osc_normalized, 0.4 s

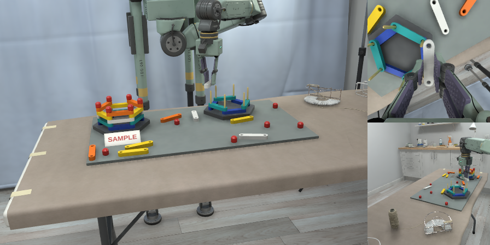R 541 80 130, 0 -1 -100, -55 -84 1, 17. Base. Camera 1828 -242 470, -92 16 -36, 18 98 -4

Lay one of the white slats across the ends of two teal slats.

[0.013, 0.065, -0.009, 0.007, -0.006, 0.052, 1.00, 0.000, 0.000, 0.000]
